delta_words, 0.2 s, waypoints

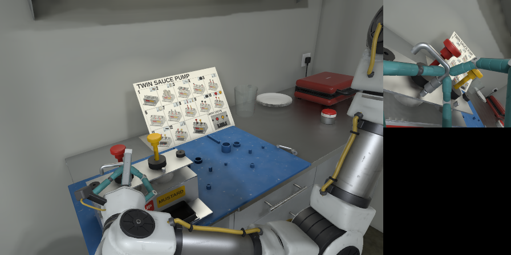R -178 331 519, -17 -3 98, 95 -28 16, 7, tips 0 -11 167, 9 5 167, -8 4 167. Base. Camera 525, -2 43 90, 100 6 0

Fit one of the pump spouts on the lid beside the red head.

R right 1 close 7t500506497i495494495m502495498 B500500500
